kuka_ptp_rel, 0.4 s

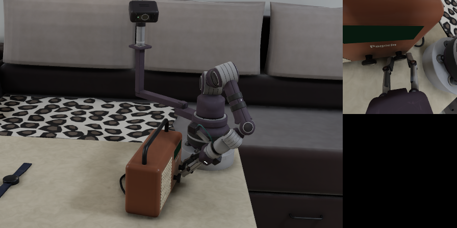R joints -50 60 21 104 65 45 -103, 159 65 47, 11 -73 -68, -77 -49 41, 31. Camera 1065 926 667, -65 -67 -35, -73 68 4

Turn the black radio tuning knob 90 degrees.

PTP_REL {A1 2.09, A2 -5.61, A3 6.58, A4 15.06, A5 -2.46, A6 -12.40, A7 21.46}
GRIP(22.1)
